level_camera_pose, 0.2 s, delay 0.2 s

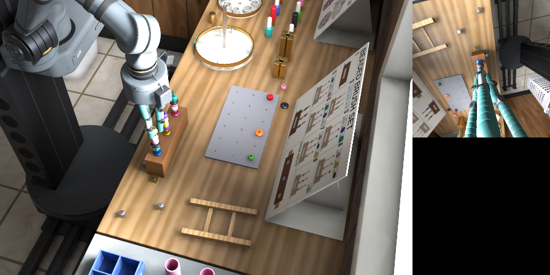R -150 956 790, 0 100 0, -97 0 -23, 17. Base. Camera 1122, -2 78 62, 100 2 0
R462739447500600500403500477017 B500500500

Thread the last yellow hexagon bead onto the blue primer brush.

R462742447500600500403500477032
